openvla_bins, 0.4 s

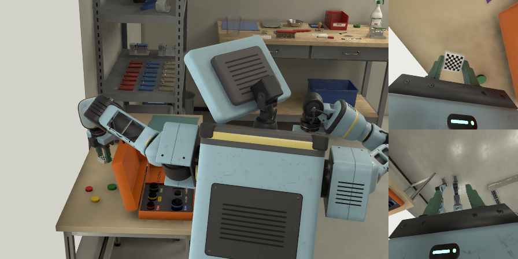R 393 107 1777, -2 91 41, 98 10 -17, 58. L -373 116 2092, 9 84 53, 74 30 -61, 43. Base. Camera 1052, 3 -91 -41

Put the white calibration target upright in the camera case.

128 128 128 128 128 128 135 128 120 124 128 128 128 90 128 128 128
